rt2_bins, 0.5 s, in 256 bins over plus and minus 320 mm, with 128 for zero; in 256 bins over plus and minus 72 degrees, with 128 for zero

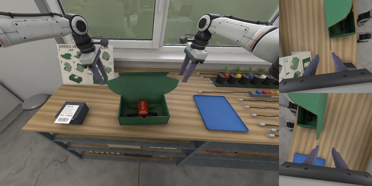R 632 -251 192, 0 10 -100, 100 2 0, 55. L 606 201 201, 12 -9 -99, -99 -2 -12, 55. Base. Head 0 45. Camera 151 0 541, 71 0 -71, 0 -100 0

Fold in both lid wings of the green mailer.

0 128 128 128 128 128 128 145 133 127 125 127 139 128 144 128 128 128 128 128
